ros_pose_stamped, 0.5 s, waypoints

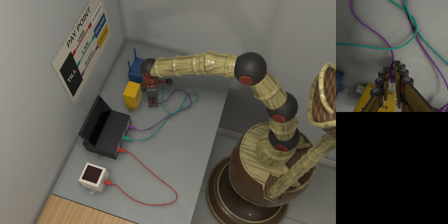R 639 47 56, 1 0 -100, -55 84 -1, 9. Camera 234 709 1408, 21 -42 -88, -90 -43 -1
pose: {position: {x: 0.6394, y: 0.0472, z: 0.0558}, orientation: {x: -0.285, y: 0.958, z: -0.003, w: 0.005}}
gripper: {position: 0.0092}

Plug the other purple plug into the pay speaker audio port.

pose: {position: {x: 0.6498, y: 0.0498, z: 0.0569}, orientation: {x: -0.070, y: 0.998, z: 0.000, w: 0.004}}
gripper: {position: 0.0002}
